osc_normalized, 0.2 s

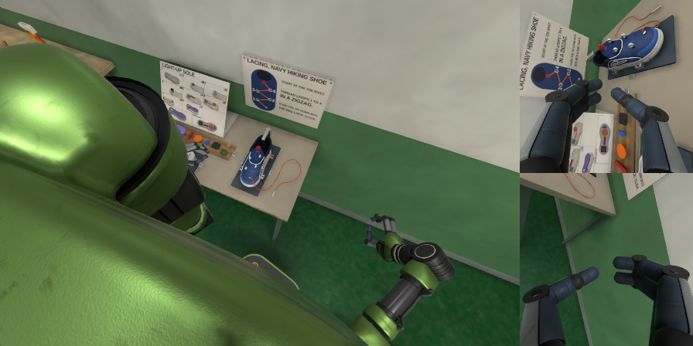R 497 -166 211, 62 58 -53, 65 0 76, 18, tips 0 -18 129, 12 17 131, -12 17 131. L 344 535 211, 81 -41 -42, -50 -11 -86, 12, tips 0 15 145, 12 -14 147, -12 -14 147. Base. Head 37 62. Camera 83 39 1000, 37 28 -89, 60 -80 0

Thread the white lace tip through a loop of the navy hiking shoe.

[0.001, -0.002, -0.001, 0.000, 0.000, 0.000, 0.71, 0.000, 0.000, 0.000, 0.000, 0.000, 0.000, 0.000, 0.000, 0.000, 0.009, -0.020, 0.002, 0.000, 0.000, 0.000, 0.80, 0.000, 0.000, 0.000, 0.000, 0.000, 0.000, 0.000, 0.000, 0.000, -0.006, 0.014, 0.003, 0.000, 0.000]
